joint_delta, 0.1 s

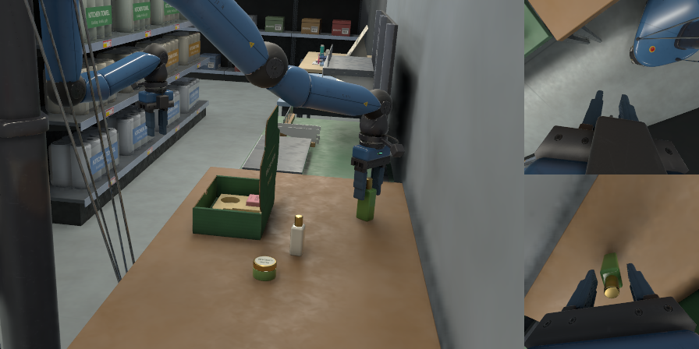R joints 12 40 38 0 -78 -107, 633 -331 74, 0 0 -100, -100 -9 0, 54. L joints 17 -7 113 1 -107 -102, 377 302 120, 0 -2 -100, -100 -8 0, 31. Torso joints 788. Base. Camera -457 -1287 573, 59 75 -31, 79 -61 4

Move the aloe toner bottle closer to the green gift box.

R500498505500497500471 B500500500
